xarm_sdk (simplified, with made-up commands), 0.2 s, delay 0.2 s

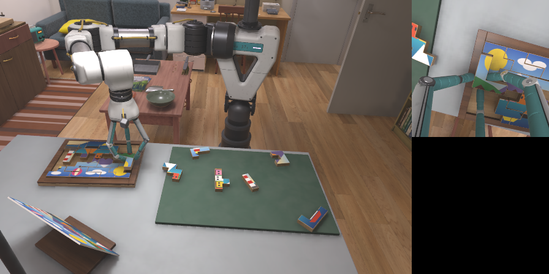R 490 -311 49, 0 0 -100, -7 -100 0, 25, tips 0 -19 199, 16 10 199, -17 9 199. Base. Camera 1127 24 615, -81 -13 -58, -18 98 4
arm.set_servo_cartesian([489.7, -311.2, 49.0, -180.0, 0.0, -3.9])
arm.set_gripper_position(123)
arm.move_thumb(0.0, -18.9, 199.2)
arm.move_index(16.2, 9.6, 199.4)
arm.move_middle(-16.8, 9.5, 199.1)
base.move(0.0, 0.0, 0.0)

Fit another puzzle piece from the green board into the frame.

arm.set_servo_cartesian([489.2, -312.3, 44.4, -180.1, 0.0, -3.5])
arm.set_gripper_position(50)
arm.move_thumb(0.0, -16.9, 198.7)
arm.move_index(13.4, 7.8, 198.5)
arm.move_middle(-14.8, 8.6, 198.5)
base.move(0.0, -0.1, 0.0)
